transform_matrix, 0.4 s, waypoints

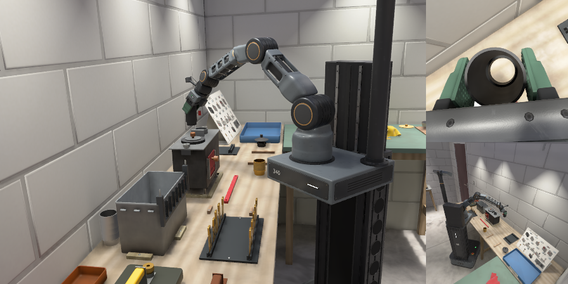R 189 -658 296, 26 -59 -77, -92 -40 1, 54. Base. Camera 1008 897 594, -50 -83 -26, -85 53 -4
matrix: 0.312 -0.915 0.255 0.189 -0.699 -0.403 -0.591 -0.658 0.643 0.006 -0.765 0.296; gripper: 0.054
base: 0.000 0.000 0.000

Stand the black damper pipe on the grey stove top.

matrix: 0.335 -0.900 0.279 0.223 -0.688 -0.436 -0.580 -0.520 0.643 0.002 -0.765 0.348; gripper: 0.042
